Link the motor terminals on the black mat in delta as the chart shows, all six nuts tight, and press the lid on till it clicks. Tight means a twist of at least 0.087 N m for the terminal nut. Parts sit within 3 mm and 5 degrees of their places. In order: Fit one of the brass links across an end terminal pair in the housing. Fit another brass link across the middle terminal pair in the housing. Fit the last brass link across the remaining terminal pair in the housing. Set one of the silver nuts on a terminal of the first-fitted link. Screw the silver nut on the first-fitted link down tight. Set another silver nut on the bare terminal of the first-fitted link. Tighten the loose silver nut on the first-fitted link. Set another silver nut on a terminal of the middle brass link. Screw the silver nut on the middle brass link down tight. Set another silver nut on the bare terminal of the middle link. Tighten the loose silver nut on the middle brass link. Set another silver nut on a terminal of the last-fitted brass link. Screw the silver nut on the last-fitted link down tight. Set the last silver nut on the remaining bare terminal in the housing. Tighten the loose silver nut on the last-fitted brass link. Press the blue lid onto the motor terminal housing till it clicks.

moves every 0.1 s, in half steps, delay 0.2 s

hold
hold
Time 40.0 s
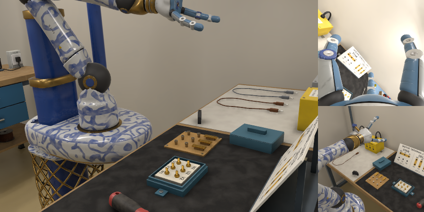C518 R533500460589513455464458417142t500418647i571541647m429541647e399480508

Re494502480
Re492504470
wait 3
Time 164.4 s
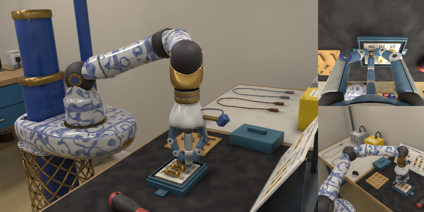C518 R513588419500600500421500439014t500484647i513507647m487508647e504523500

R500500500500388500500e490478498
R500500500500388500500
R500498500500388500500e490478496
R498498498500388500500
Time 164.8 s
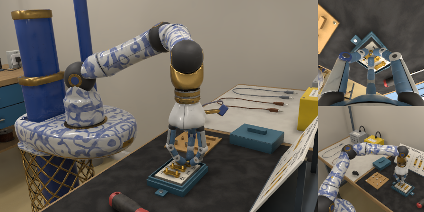C518 R513588419500600500490500400014t500484647i513507647m487508647e501519499

R498500500500388500500e488476496
R500500500500388500500
R500500500500388502500e486478494
R500500500500388502500
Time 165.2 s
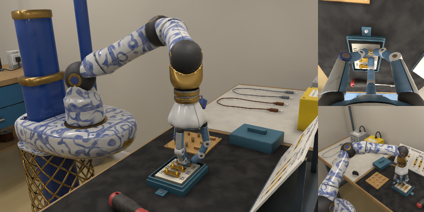C518 R513588419500600500566500424014t500485647i513507647m487508647e499513498

R500498500500386500500e484476494
R500500500500386500500
R500500500500386500500
R500498500500388500500e480478490
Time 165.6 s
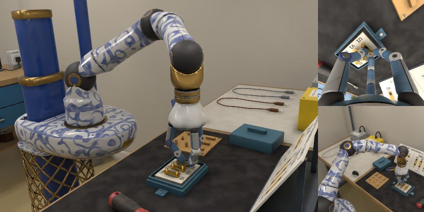C518 R513588419500600500600500496014t500485647i513507647m487508647e495508496

R500498500500388500500
R500500500500388500500
R500500500500396500500e482480490
R500500498498434500500
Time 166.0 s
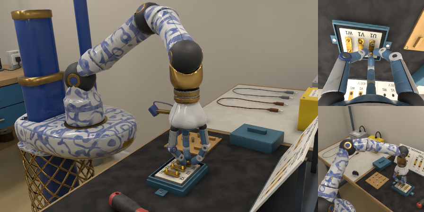C518 R513588419500600500572500570014t500485647i513507647m487508647e490503494

R500500500498474500500
R500500500500496500500
hold
R500500500
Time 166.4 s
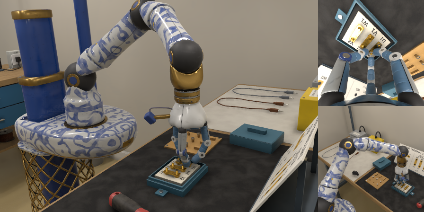C518 R513588419500600500539500592014t500485647i513507647m487508647e489502493

R498500500500502500500t500504500i498499500m502498500
R500500500500512500500t500506500i496498500m504497500
R500500502500520500500t500506500i496498500m505497500
R500500502500516500500t500506500i496498500m505497500
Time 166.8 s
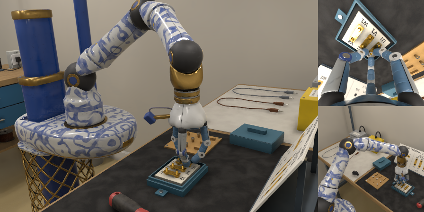C518 R513588419500600500540500592012t500487647i512507647m488507647e489502493

Rt500501500i495497500m505497500
Rt500503498i498499499m503498498
R500504500500502500500t500507496i494497496m507496495
R500508500500516500500t500508496i493496495m508496494
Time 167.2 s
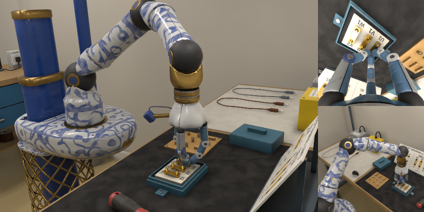C518 R513587419500600500548500588005t500490648i509505648m491505648e490502494

R500508500500536500500m507496496
R500510502500566500500m504497498e518520508
R500510500500594500500i494497497m506497497e524528512
R500510500502610500500t500506497m507496496e526532510
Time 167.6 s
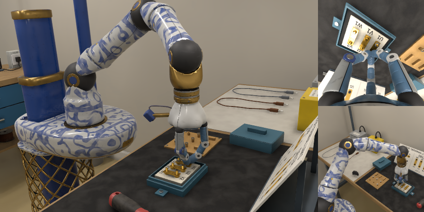C518 R513588419500600500563500578000t500493646i507504645m494504645e491503495

R500510500502614500500i493496496e524530508
R500510500502614500500t500505497i492496495m508495495e522528508
R500510502500614500500e522530510
R500510500500612500500e520530508
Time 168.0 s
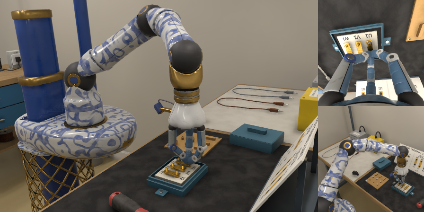C518 R513588419500600500599500512000t500495645i507503645m494503645e496509497

R500510500500614500500e518530506
R500510500502614500500e518532506
R500510500502614500500e516530504
R500510502500614500500e516528506
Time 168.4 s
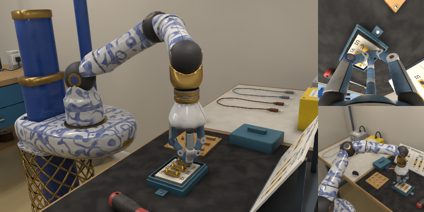C518 R513588419500600499577500436000t500495644i506503645m494503645e499514498

R500510502500614500500e514526506
R500510502500614500500e514528504
R500510500500612500500e514530502
R502510500500614500500e512528502
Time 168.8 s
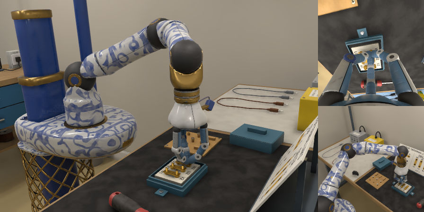C518 R513588419500600500507500400000t500495644i506503645m494503645e502519499

R502510502500612498500e512526502
R502510502500614498500e512528502
R502510502502606500500e508522500
R502510500502568500500e504514500
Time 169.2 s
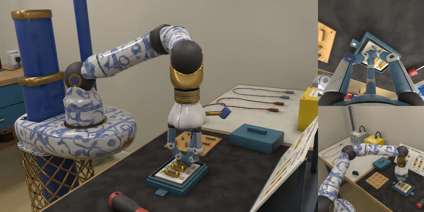C518 R513588419500600499433500426000t500495644i506504645m494503645e504524500

Re504512500
hold
R502510502500500500500
hold
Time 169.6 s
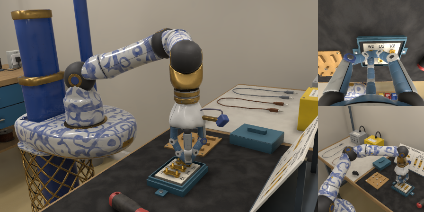C518 R513588419500600500409500458000t500495644i506504645m494503645e505526500

hold
R502514500t500508496i488493493m512493493
R502516500t500516490i479488484m522488484
R502520502502504500500t500522485i472484476m529484475
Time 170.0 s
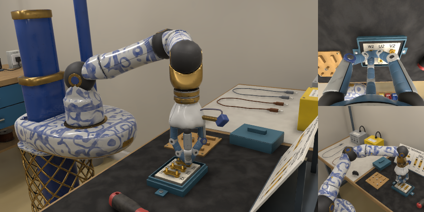C518 R513588419500600500409500459000t500495644i506504645m494503645e505526500

R502522502502510500500t500522484i471484474m529484474
R502524502502520502500t500523483i471483473m530483473
R502524502500530502500
R502522502500536500500
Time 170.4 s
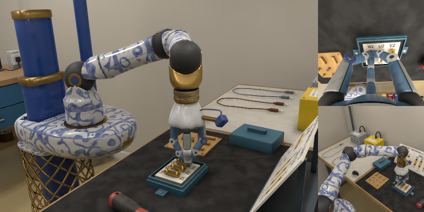C518 R513588419500600500406500465000t500496644i506504645m494503645e505526500

R502522500502538500500
R502522500502538500500
R502522500502538500500e506520500
R502522502502538500500
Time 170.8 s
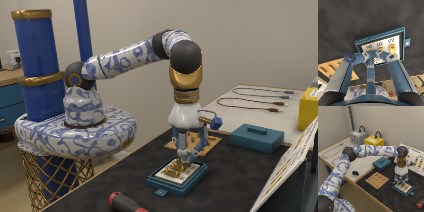C518 R513588419500600499401500488000t500496644i506504645m494503645e505526500

R502522502502538502500
R502522502502538502500
R502522502502538500500
R500522500502538500500
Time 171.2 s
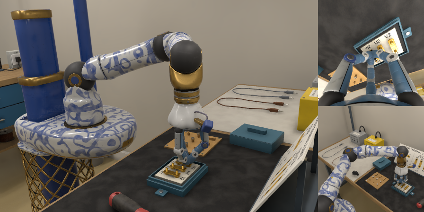C518 R513588419500600499402500518000t500496644i506504645m494503645e505528500

R502522500502536500500e506520502
R502522502502536502500e506522502
R502522502502538500500e506520502
R502522502502538500500
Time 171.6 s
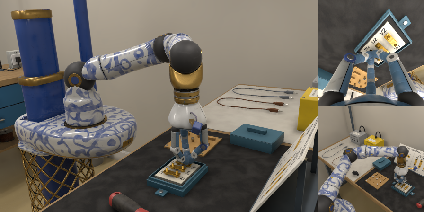C518 R513588419500600500408501540000t500496644i506504645m494503645e506529500

R502522502502538500500
R502522502502538502500
R502522502502538502500
R502522502502538500500
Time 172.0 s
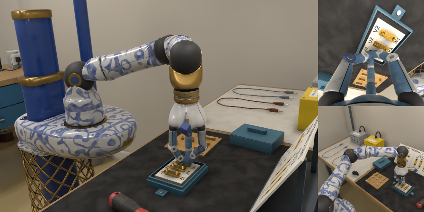C518 R513588419501600500422501563000t500496644i506503645m494503645e506531500

R500522502500538500500
R500522502500538500500e506520502
R502522500502536500500
R502522500502524500500
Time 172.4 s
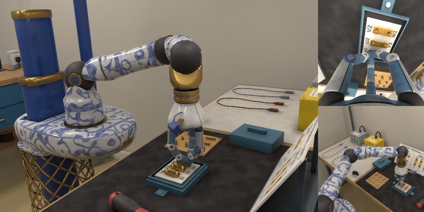C518 R513588419500600499445501583000t500495644i507503645m494503645e506532500

hold
hold
R502516500t500523484i470484474m530483474
R500508502t500516489i478488482m522487482
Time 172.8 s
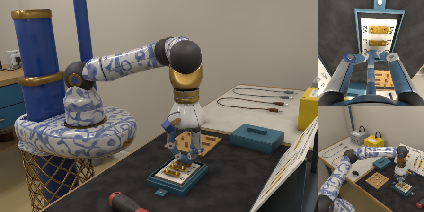C518 R513588419501600499453501588000t500495644i507503645m494503645e507532500

R500504502t500501497i493497495m507496495
R500500500t500491501i505504501m494503501
R502498500t500489502i507505502m492505502
Rt500489504i508506503m491506503
